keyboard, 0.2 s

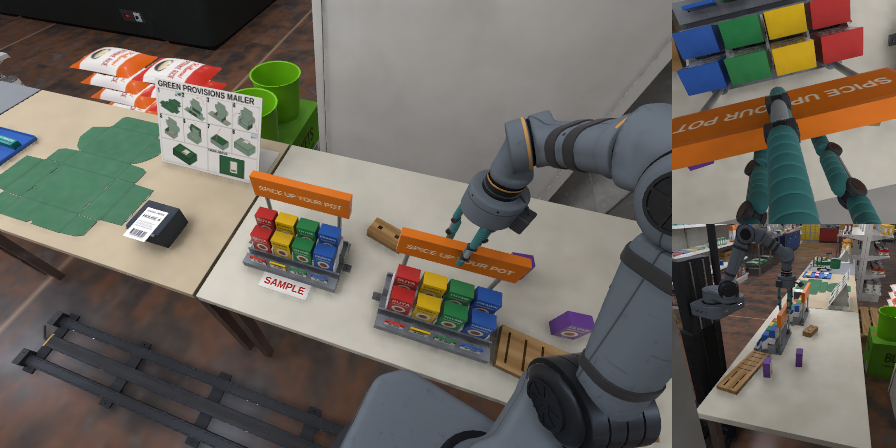R 287 585 360, 0 100 0, -98 0 -21, 54. Base. Camera 816, 0 81 59, 100 0 0

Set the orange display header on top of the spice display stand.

-
